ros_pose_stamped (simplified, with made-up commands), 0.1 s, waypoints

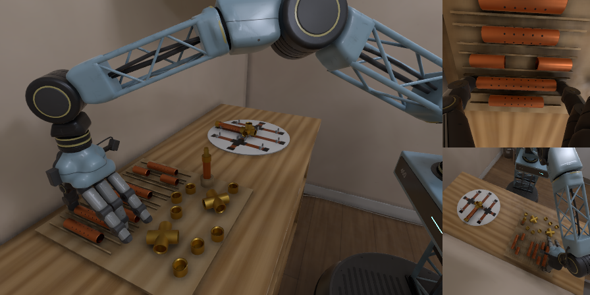R 897 302 35, 0 1 -100, -99 16 0, 140, tips 0 -83 176, 30 125 157, 0 81 179, -30 125 157. Base. Camera 498 631 437, 25 -85 -47, -96 -29 1
pose: {position: {x: 0.8970, y: 0.3018, z: 0.0348}, orientation: {x: -0.649, y: 0.761, z: 0.003, w: 0.002}}
gripper: {position: 0.1404}
thumb: {thumb_x: 0.0000, thumb_y: -0.0826, thumb_z: 0.1763}
index: {index_x: 0.0303, index_y: 0.1246, index_z: 0.1570}
middle: {middle_x: 0.0000, middle_y: 0.0810, middle_z: 0.1786}
ring: {ring_x: -0.0303, ring_y: 0.1246, ring_z: 0.1571}
base: {forward: 0.0000, left: 0.0000, turn_left: 0.000}

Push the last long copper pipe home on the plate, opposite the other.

pose: {position: {x: 0.8970, y: 0.3014, z: 0.0330}, orientation: {x: -0.652, y: 0.758, z: 0.005, w: -0.002}}
gripper: {position: 0.1377}
thumb: {thumb_x: 0.0000, thumb_y: -0.0817, thumb_z: 0.1761}
index: {index_x: 0.0303, index_y: 0.1240, index_z: 0.1576}
middle: {middle_x: 0.0000, middle_y: 0.0790, middle_z: 0.1786}
ring: {ring_x: -0.0303, ring_y: 0.1243, ring_z: 0.1573}
base: {forward: 0.0007, left: 0.0000, turn_left: -0.001}
